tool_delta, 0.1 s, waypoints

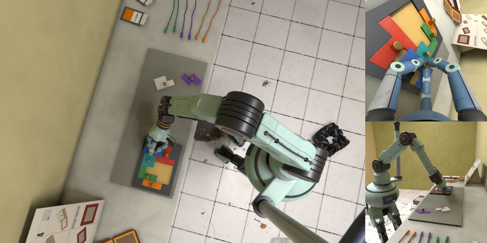R -139 955 -44, -36 57 -73, -90 -43 11, 11, tips 0 -14 147, 10 6 146, -12 8 147. Camera 1023, 0 100 10, 100 0 0

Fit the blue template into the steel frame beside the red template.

R496497504500500500489t500505498i494497497m507495496
